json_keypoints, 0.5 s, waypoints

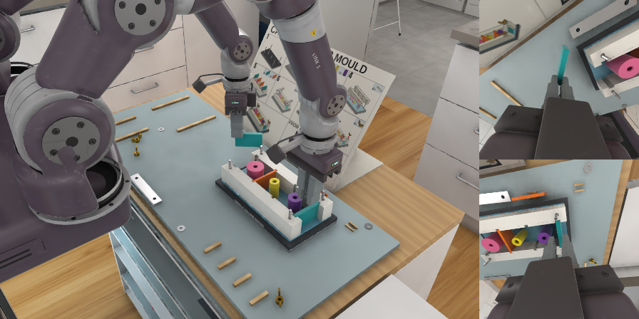R 467 -229 113, 0 1 -100, 4 -100 -1, 15. L 507 63 94, 0 0 -100, -65 -76 0, 9. Base. Camera -27 -658 687, 48 64 -61, 80 -60 0
{"right": {"points": [466.9, -230.6, 232.9, 466.4, -211.6, 113.1, 467.7, -246.3, 112.6]}, "left": {"points": [506.7, 63.3, 214.1, 497.6, 52.1, 94.2, 516.3, 73.8, 94.1]}, "base": [0.0, 0.0, 0.000]}

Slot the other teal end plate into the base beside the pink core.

{"right": {"points": [493.1, -213.5, 276.7, 484.9, -197.2, 156.8, 502.1, -227.4, 156.6]}, "left": {"points": [477.0, 25.2, 272.4, 473.0, 15.4, 152.4, 481.2, 34.2, 152.3]}, "base": [0.1, 0.0, 0.000]}
